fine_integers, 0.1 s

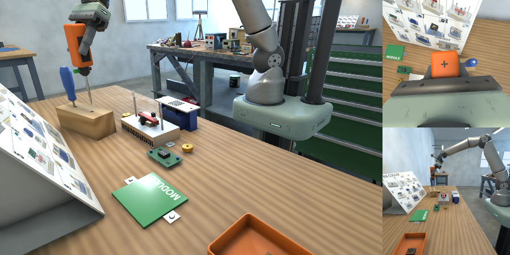R 645 -218 249, 56 12 -82, 21 -98 0, 42. Base. Camera 875 474 321, -61 -67 -42, -73 68 -2
64502,-21758,24920,-29269,-3083,-9112,4182,0,0,0

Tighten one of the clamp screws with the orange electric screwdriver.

62743,-21158,25940,-29337,-3690,-8411,3200,1,-15,2
